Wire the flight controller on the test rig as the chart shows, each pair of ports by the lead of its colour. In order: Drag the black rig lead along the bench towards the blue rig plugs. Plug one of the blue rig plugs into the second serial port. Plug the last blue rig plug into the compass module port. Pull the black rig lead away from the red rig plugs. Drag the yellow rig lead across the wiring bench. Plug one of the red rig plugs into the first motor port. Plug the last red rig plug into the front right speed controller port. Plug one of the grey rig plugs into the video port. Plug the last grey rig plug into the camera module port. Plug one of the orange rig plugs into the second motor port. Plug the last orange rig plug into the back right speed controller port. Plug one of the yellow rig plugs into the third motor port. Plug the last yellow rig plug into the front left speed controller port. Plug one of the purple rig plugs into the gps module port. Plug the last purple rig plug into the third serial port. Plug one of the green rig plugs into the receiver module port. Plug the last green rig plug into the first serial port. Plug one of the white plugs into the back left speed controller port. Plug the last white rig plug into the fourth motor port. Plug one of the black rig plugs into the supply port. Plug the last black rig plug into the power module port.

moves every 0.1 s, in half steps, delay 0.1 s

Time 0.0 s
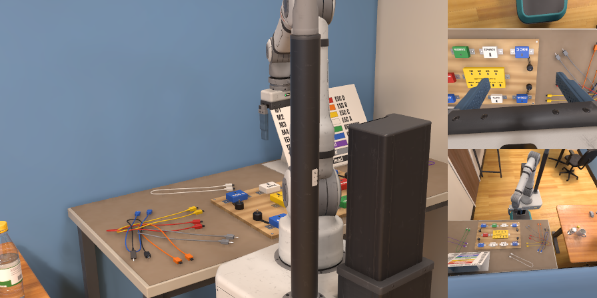C517 R536617659499600500419500441110e544521573

hold
B504500494
B513500479
B523499459
R499502506 B530499443
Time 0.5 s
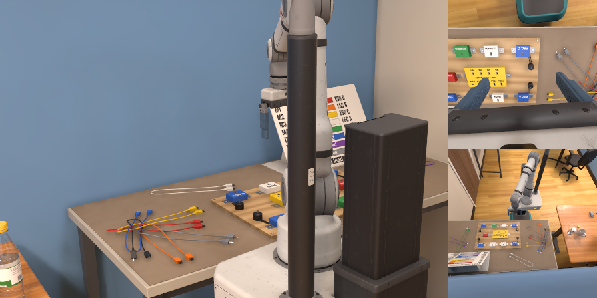C517 R537616662499600500418500442110e543521575

R502500500 B531499436
R502500498 B525499441
B514499458
hold
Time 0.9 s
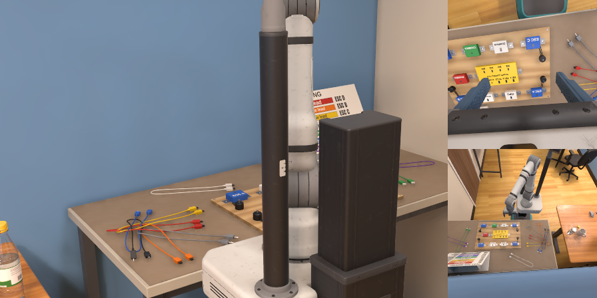C517 R543617673499600500412500453110e538521586

hold
R498498498
hold
hold
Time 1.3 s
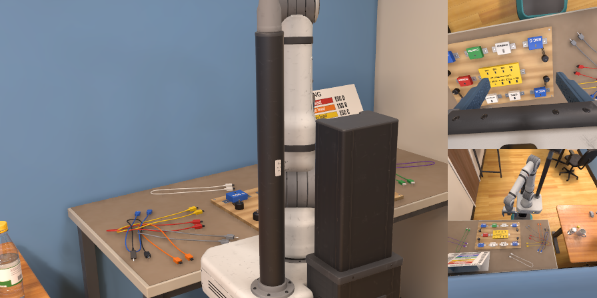C517 R545617673499600500411500454110e538521587

hold
hold
R471504489500500500460 B500500500
R438512480500500500460
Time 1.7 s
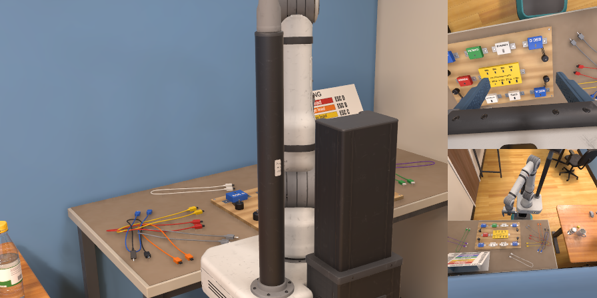C517 R544617673499600500411500454110e538521587

R410520469500500500460
R398528465500502500460
R392536464500502500460
R388542464500502502460
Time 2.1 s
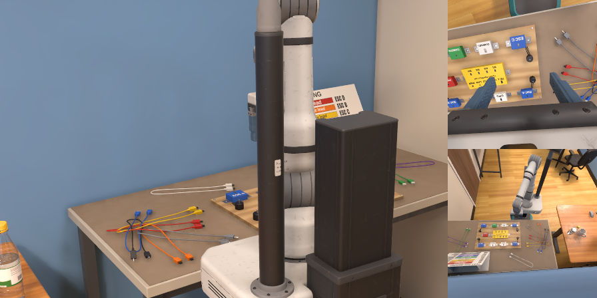C517 R525621666500600500411500455085e537521583

R386544463500502502460
R384544463500504502460
R385546461500504502460
R387548461500504502460
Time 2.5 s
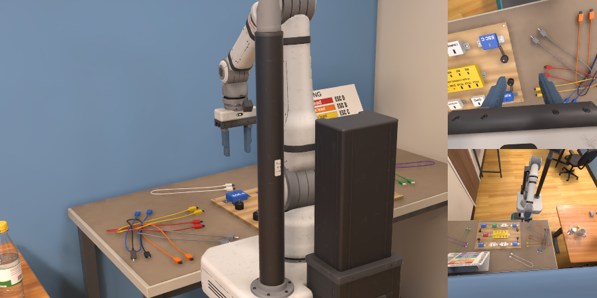C517 R502630659500600500410500457049e534521586

R386548463
R384546463500502502500
R384546463500504502500
R386546463
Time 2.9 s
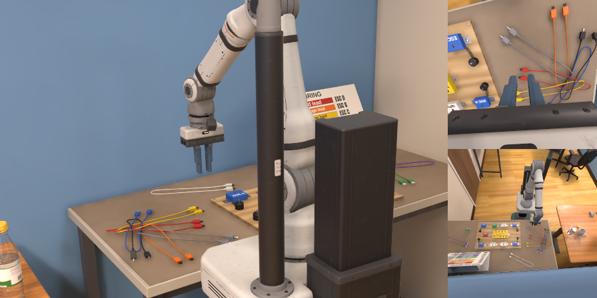C517 R478640651500600500409500459014e526522593

R386548463500504502500
R384548463
R384548463500504500500
R384548463
